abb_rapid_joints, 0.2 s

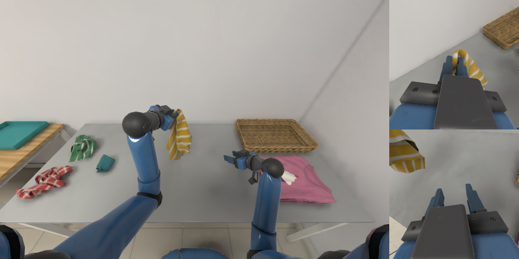R joints 14 3 131 37 -91 -27, 530 -190 1037, 68 45 -58, 51 -86 -7, 52. L joints -9 34 136 11 -106 -27, 589 95 1265, 84 -32 -43, -49 -78 -39, 13. Torso joints 668. Base. Head 0 42. Camera 113 2 1601, 74 0 -67, 0 -100 0
T_ROB_R: MoveAbsJ [14.3,2.8,131.3,37.5,-90.7,-27.3], vmax, fine, tool0;
T_ROB_R: g_MoveTo 51.8;
T_ROB_L: MoveAbsJ [-8.8,34.4,136.0,11.4,-106.0,-27.3], vmax, fine, tool0;
T_ROB_L: g_MoveTo 12.5;
Set_torso [667.9];
Set_base [0.0,0.0,0.0];
Set_head [0.0,42.0];

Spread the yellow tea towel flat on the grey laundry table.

T_ROB_R: MoveAbsJ [14.7,2.8,131.2,37.8,-90.7,-27.5], vmax, fine, tool0;
T_ROB_L: MoveAbsJ [-9.2,34.5,136.0,11.0,-106.0,-27.4], vmax, fine, tool0;
T_ROB_L: g_MoveTo 6.5;
Set_base [-9.1,25.5,0.2];
Set_head [0.0,42.2];
